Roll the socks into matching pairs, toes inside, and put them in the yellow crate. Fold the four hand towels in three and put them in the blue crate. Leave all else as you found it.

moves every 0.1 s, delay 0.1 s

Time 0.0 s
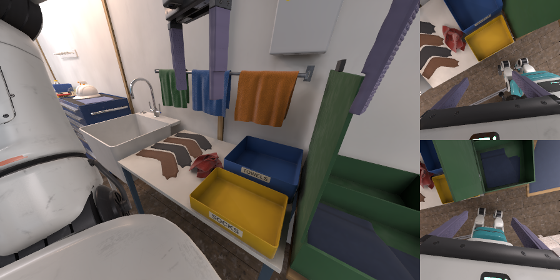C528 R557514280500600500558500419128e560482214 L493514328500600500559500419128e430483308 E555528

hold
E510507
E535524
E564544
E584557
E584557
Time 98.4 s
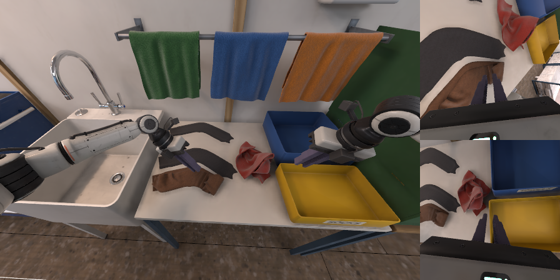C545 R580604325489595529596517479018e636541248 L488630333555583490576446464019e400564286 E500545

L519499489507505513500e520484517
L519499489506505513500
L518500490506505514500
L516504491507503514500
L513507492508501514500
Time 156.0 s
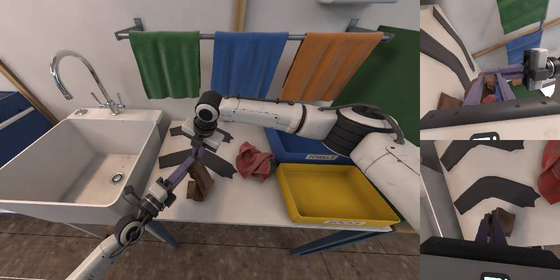C545 R487615338480597516587525458010e571547303 L483612331554500584520403487028e407607211 E500545

hold
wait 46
L500500500500500500497
hold
hold
hold
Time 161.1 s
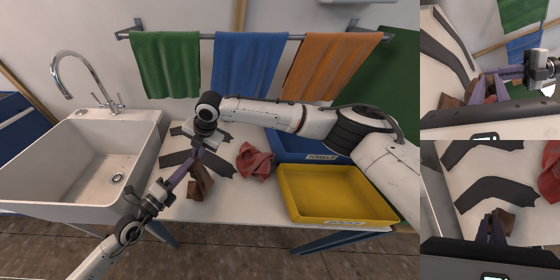C545 R487615338480597516587525458010e571547303 L483612331554500584520403487024e407607211 E500545

hold
L500500500500500500497
hold
L500499500500500500497
hold
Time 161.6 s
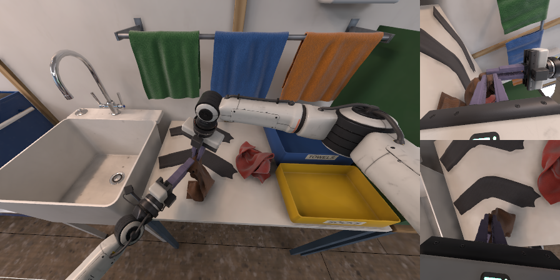C545 R487615338480597516587525458010e571547303 L483612331554500584520403487019e407607211 E500545

L500499500500500499497
hold
L500500500500500500497
hold
L500499500500500500497
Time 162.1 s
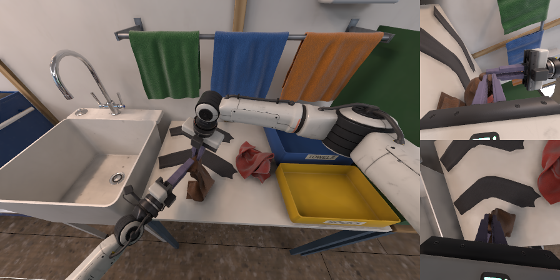C545 R487615338480597516587525458010e571547303 L483612331554500584519403488012e407607211 E500545

hold
hold
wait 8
R500500501500500500540
hold
hold
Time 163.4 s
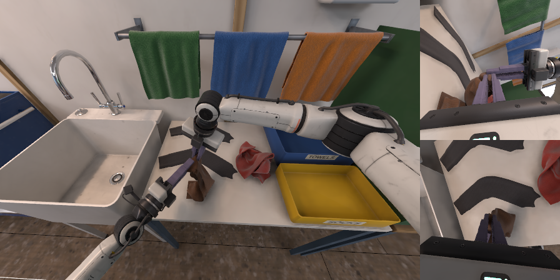C545 R487614339480597515587525458010e571547303 L483612331554501584520403488011e407607210 E500545

R500501500
hold
hold
hold
hold
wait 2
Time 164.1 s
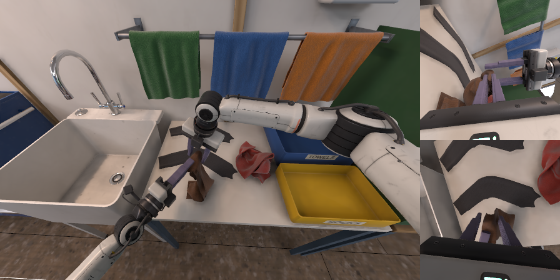C545 R487615339480597516587525458050e571547303 L483611331554500584519403488010e407607210 E500545

hold
hold
R501495502
R503486505500502500500
R505480507500504500500
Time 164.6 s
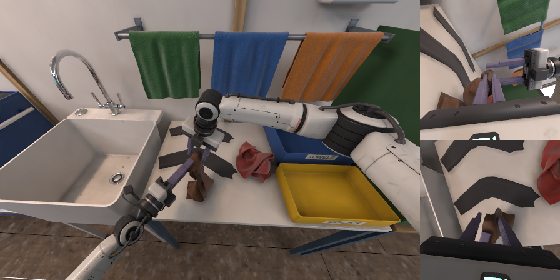C545 R487613339480597516587525458050e571547303 L483612331554500584519403488010e407607210 E500545

R505480508500504500500
R505480508500504500500
R505479508500504499500
R504484506
R501493502500501500500
